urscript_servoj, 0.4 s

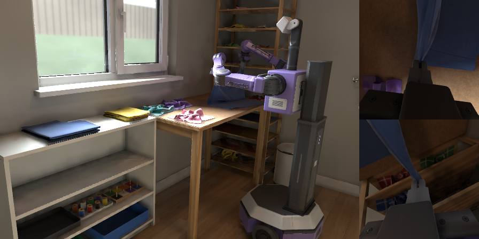R joints 108 49 99 63 -65 -131 -29, 625 -460 1056, 27 -33 -91, 95 -6 30, 2. L joints 92 11 107 69 -67 -99 -9, 612 -48 954, 27 -33 -91, -95 6 -30, 3. Torso joints 613. Base. Camera -583 1818 1243, 62 -75 -25, -76 -64 3
servoj([1.8916, 0.8485, 1.7274, 1.1021, -1.1371, -2.2876, -0.5000]) # right
rq_move(248) # right
servoj([1.6109, 0.1983, 1.8641, 1.2074, -1.1665, -1.7199, -0.1531]) # left
rq_move(246) # left
set_torso([0.613])
set_base([0.000, 0.000, 0.0000])

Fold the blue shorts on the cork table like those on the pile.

servoj([1.8835, 0.8160, 1.7610, 1.0548, -1.1897, -2.2591, -0.5431]) # right
rq_move(241) # right
servoj([1.6111, 0.1945, 1.8653, 1.1930, -1.1670, -1.7184, -0.1648]) # left
rq_move(241) # left
set_base([0.000, 0.000, 0.0003])
